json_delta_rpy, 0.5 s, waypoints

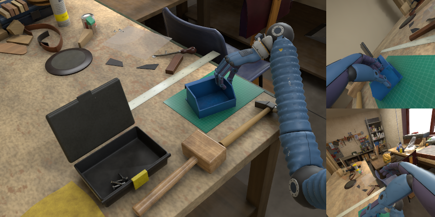R 614 -51 481, 62 59 -52, 71 -71 3, 116, tips 15 -27 139, 23 111 142, 6 111 142, -11 112 137. L 757 23 55, 16 34 -93, -43 -82 -37, 22, tips 15 -23 145, 23 -61 142, 6 -59 142, -11 -59 137. Camera 143 737 799, 61 -42 -67, -64 -76 -9

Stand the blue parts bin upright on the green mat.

{"right": {"position": {"x": -0.2, "y": 0.0, "z": 0.1}, "index": {"index_x": 0.0, "index_y": -0.1, "index_z": 0.0}, "middle": {"middle_x": 0.0, "middle_y": -0.1, "middle_z": 0.0}, "ring": {"ring_x": 0.0, "ring_y": -0.1, "ring_z": 0.0}}, "left": {"position": {"x": 0.3, "y": 0.1, "z": 1.3}, "grip": 0.30, "thumb": {"thumb_x": -0.1, "thumb_y": 6.6, "thumb_z": -0.6}, "index": {"index_x": -0.5, "index_y": -5.3, "index_z": 0.4}, "middle": {"middle_x": 0.0, "middle_y": -6.9, "middle_z": 0.3}, "ring": {"ring_x": 0.0, "ring_y": -8.2, "ring_z": 0.0}}}
